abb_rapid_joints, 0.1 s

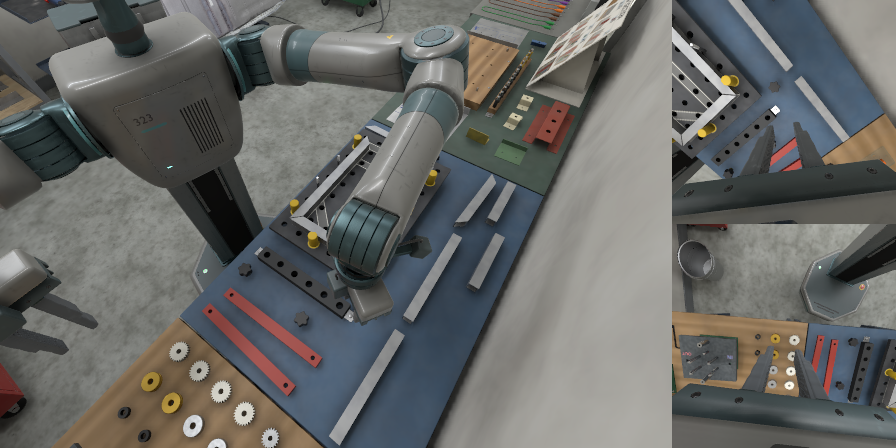R joints 107 63 -78 128 -66 106 -124, 425 -316 256, 0 0 -100, -24 97 0, 38. L joints 107 22 -100 89 106 -87 -40, 636 80 177, -1 0 -100, 97 -26 -1, 36. Torso joints 673. Base. Camera 771 -50 755, -44 30 -85, 60 80 -2
T_ROB_R: MoveAbsJ [107.1,62.8,-77.5,128.4,-66.1,105.9,-124.0], vmax, fine, tool0;
T_ROB_R: g_MoveTo 37.9;
T_ROB_L: MoveAbsJ [106.8,22.3,-100.5,89.0,106.2,-86.6,-40.1], vmax, fine, tool0;
T_ROB_L: g_MoveTo 35.6;
Set_torso [672.6];
Set_base [0.0,0.0,0.0];

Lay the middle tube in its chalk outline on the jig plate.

T_ROB_R: MoveAbsJ [107.1,62.8,-77.5,128.4,-66.1,105.8,-124.1], vmax, fine, tool0;
T_ROB_L: MoveAbsJ [104.8,14.5,-102.5,72.4,106.1,-86.1,-30.3], vmax, fine, tool0;
